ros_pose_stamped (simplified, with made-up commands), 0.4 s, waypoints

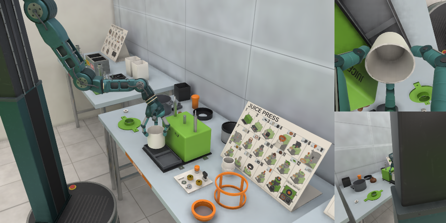R 541 -3 121, -1 0 -100, -92 40 1, 82, tips 0 -50 152, 43 25 152, -42 24 152. Base. Camera 742 -1190 860, -11 88 -46, 99 11 -2
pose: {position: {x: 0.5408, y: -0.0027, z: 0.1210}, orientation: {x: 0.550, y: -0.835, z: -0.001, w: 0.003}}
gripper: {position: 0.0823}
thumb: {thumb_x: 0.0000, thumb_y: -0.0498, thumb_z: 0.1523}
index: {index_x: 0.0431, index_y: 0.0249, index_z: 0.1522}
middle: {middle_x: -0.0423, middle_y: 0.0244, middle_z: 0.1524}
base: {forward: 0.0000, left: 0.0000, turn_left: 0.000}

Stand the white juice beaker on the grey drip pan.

pose: {position: {x: 0.5409, y: -0.0027, z: 0.1139}, orientation: {x: 0.550, y: -0.835, z: 0.001, w: 0.002}}
gripper: {position: 0.0670}
thumb: {thumb_x: 0.0000, thumb_y: -0.0416, thumb_z: 0.1513}
index: {index_x: 0.0311, index_y: 0.0169, index_z: 0.1502}
middle: {middle_x: -0.0303, middle_y: 0.0154, middle_z: 0.1504}
